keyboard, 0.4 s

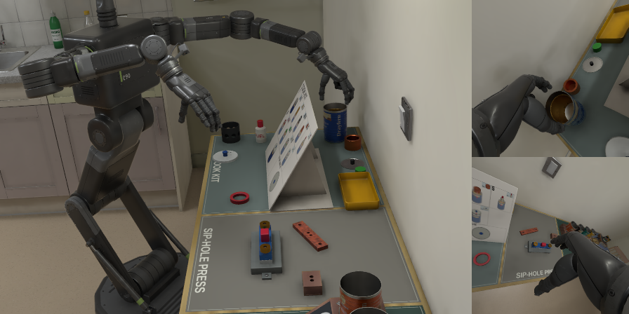R -147 590 1458, 1 100 1, 85 0 -52, 96, tips 15 -12 123, 21 106 124, 4 106 125, -13 107 122, -28 104 102. L 297 763 2007, -1 100 0, -85 0 53, 84, tips 15 3 124, 23 -96 126, 6 -96 125, -10 -40 66, -21 -39 59. Base. Camera 925, -4 43 90, 100 8 0

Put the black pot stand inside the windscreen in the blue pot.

L> z12 thumb -2 8 0 index -2 -3 0 middle -2 -17 -2
